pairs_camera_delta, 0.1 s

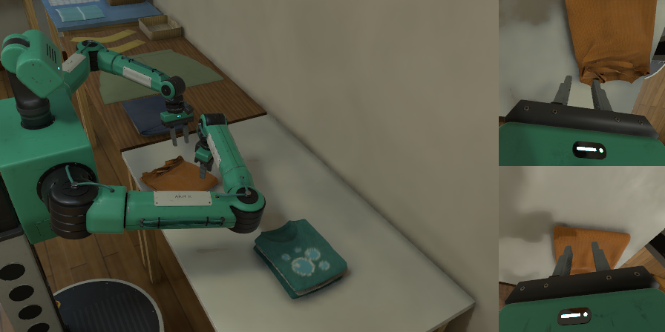R -152 19 1507, -18 73 66, -41 56 -72, 36. L -261 -94 1641, 7 90 42, -86 27 -43, 36. Base. Camera 1045, 4 -79 -61

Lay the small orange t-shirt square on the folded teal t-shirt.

R: position x=+6 y=+1 z=+16 rotation rx=-1.7 ry=+3.2 rz=+5.2 | L: position x=+2 y=+10 z=+2 rotation rx=-0.5 ry=-4.9 rz=-1.8 | base forward=+0 left=+0 turn_left=+0.0
